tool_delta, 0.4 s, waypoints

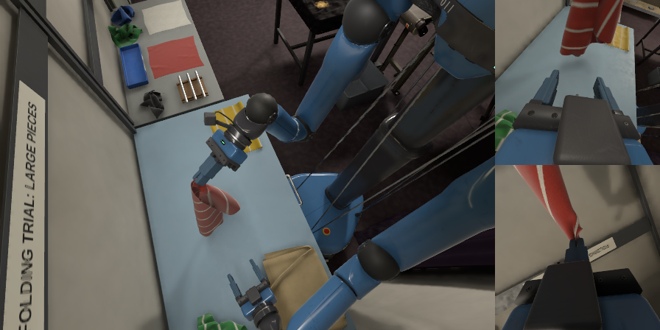R -136 537 204, -68 40 -61, 54 -28 -79, 3. L -46 791 -8, -47 47 75, 85 0 53, 69. Base. Camera 1826, -4 91 41, 100 4 0

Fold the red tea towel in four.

R496498497505498502499 L499508512505505498498 B500500500
